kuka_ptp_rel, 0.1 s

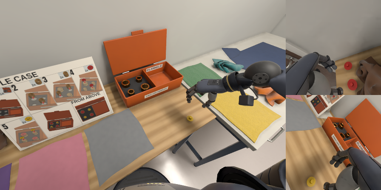R joints 77 93 -78 131 99 -53 -15, 383 -289 984, 0 0 -100, 64 77 0, 47, tips 15 16 125, 24 78 126, 6 78 126, -10 40 66, -21 39 60. L joints 131 115 -106 93 63 -77 16, 327 718 1008, -1 0 -100, -77 -64 1, 46, tips 15 -16 124, 24 -77 125, 7 -77 125, -9 -40 66, -21 -39 59. Torso joints 677. Base. Head -8 50. Camera 126 -10 1384, 64 -9 -77, -14 -99 0

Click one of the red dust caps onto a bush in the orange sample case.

R: GRIP(46.8)
L: PTP_REL {A1 -0.40, A2 0.60, A3 -1.49, A4 -0.25, A5 -0.09, A6 2.07, A7 0.36}
L: GRIP(46.8)
